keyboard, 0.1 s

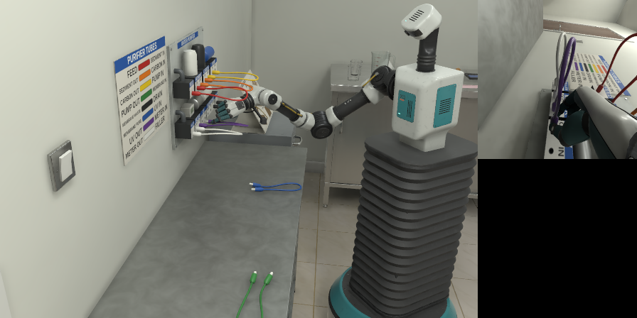R -97 636 1835, -88 47 4, -18 -26 -95, 2, tips 15 35 123, 16 59 124, 7 45 63, -10 42 57, -22 41 51. Base. Camera 1668, 0 40 92, 100 0 0

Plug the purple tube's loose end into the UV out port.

> a3 r1 x2
